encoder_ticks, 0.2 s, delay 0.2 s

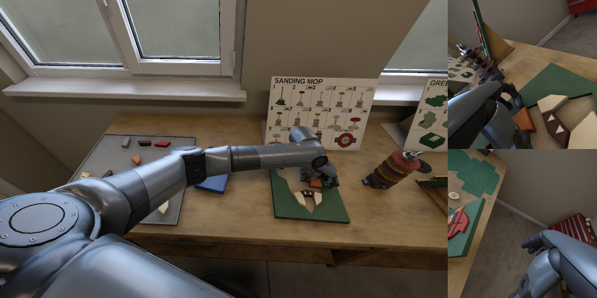R joints 130 88 -122 51 -96 109 -113, 489 -586 1219, -12 21 -97, -13 -97 -19, 96, tips 17 -13 122, 29 106 123, 6 107 125, -18 107 121. L joints 57 12 -60 72 65 -55 -17, 569 -160 804, 0 0 -100, -22 98 0, 26, tips 16 -17 108, 26 -74 109, 6 -45 64, -14 -43 57. Torso joints 625. Base. Head 22 48. Camera 124 29 1378, 62 25 -74, 37 -93 0
3526,3046,657,2628,959,3283,760,96,17,-13,122,29,106,123,6,107,125,-18,107,121,2691,2181,1366,2871,2783,1423,1851,26,16,-17,108,26,-74,109,6,-45,64,-14,-43,57,625,0,0,2048,2298,2595

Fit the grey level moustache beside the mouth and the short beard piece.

3526,3047,657,2632,959,3283,762,96,17,-13,122,29,106,124,6,107,125,-18,107,121,2661,2300,1395,3054,2736,1371,1993,31,17,-14,108,26,-79,109,6,-44,72,-13,-41,64,626,0,0,2048,2297,2595
